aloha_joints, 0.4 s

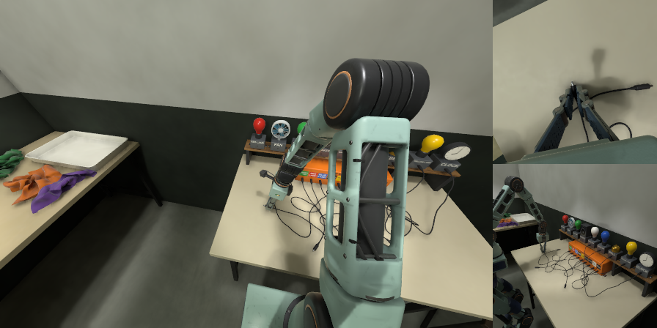R joints -6 35 5 120 17 24 -88, 443 125 845, 1 17 -98, 99 -12 -1, 11. Torso joints 370. Base. Camera 2 151 1512, 72 14 -69, 19 -98 0
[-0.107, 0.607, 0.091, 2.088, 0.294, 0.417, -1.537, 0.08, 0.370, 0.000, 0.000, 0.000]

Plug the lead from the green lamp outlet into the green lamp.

[-0.174, 0.509, -0.055, 1.998, 0.328, 0.561, -1.229, 0.00, 0.370, 0.000, 0.000, 0.000]
